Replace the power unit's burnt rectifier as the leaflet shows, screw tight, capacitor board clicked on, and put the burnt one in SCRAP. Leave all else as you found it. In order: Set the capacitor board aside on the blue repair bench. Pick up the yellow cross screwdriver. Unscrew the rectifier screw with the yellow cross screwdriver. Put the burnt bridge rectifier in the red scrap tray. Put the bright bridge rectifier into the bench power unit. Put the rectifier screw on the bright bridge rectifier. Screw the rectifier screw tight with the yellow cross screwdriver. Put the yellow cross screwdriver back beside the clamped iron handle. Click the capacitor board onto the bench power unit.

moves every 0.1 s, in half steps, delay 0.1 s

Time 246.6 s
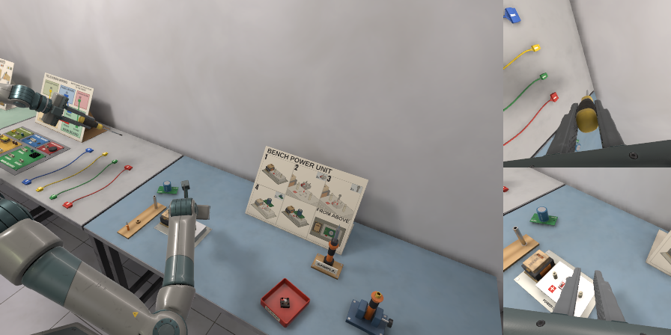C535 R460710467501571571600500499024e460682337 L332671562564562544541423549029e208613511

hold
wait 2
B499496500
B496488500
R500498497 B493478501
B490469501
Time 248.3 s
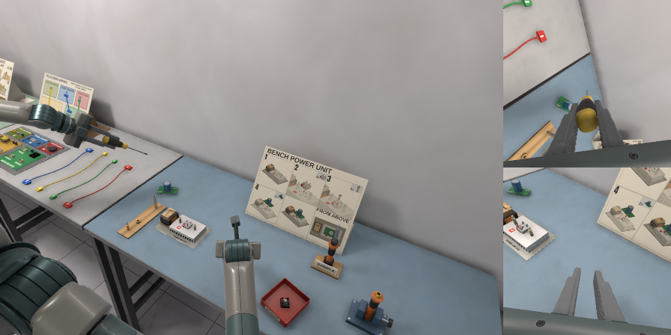C535 R507710424500571571600500500024e510682291 L378671518564562545541423549029e257613463

B480438501
B481442501
B483448501
B484454501
B487461500
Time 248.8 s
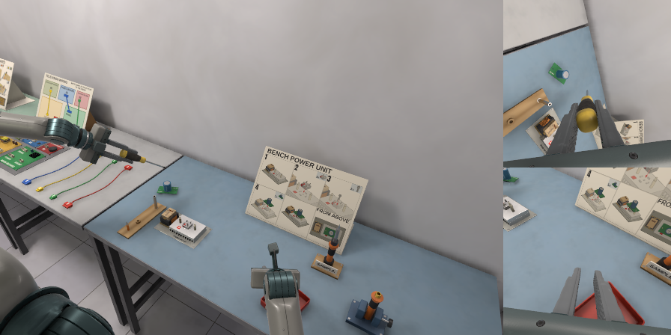C535 R529710404500571571600500500024e529682274 L400671497564562545541423549029e275613445

B490469500
B493478500
B495487501
hold
hold
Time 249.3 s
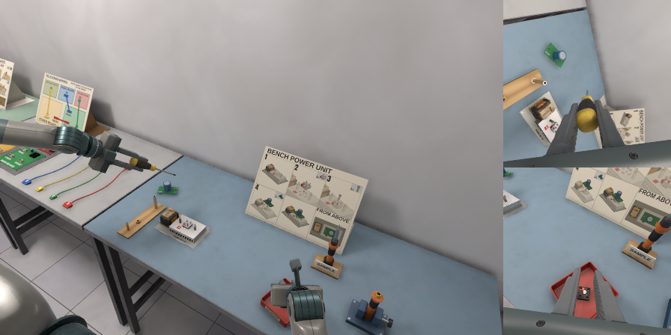C535 R540710393500571571600500500024e541682264 L411671487564562545541423549029e287613434

hold
hold
hold
hold
hold
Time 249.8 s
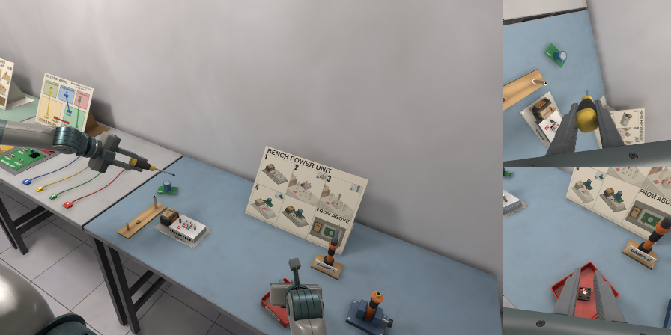C535 R540710394500571571600500500024e541682263 L411671487564562545540423549029e287613434

hold
R499502498
R499508498
R500520497
R499530496
